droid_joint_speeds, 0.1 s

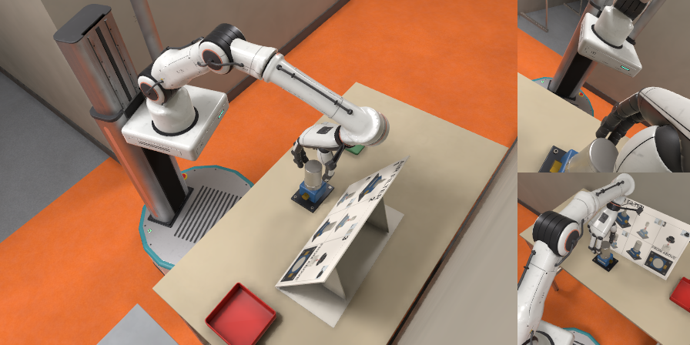R joints 9 48 61 -44 137 142, 607 -83 136, -2 -1 -100, -92 39 1, 68, tips 21 22 177, 33 111 178, 9 112 178, -14 57 94, -30 55 85. Torso joints 546. Base. Camera 809 -790 1103, -29 53 -80, 92 38 -9

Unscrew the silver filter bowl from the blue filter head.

[0.26, -0.17, 0.30, 1.07, -0.69, 1.45, 0.50, 0.000, 0.000, 0.000, 0.000, 0.000, 0.000, 0.000, 0.000, 0.000, 0.000, 0.000, 0.000, 0.000, 0.000, 0.000, -0.001, 0.000, 0.000, 0.00]
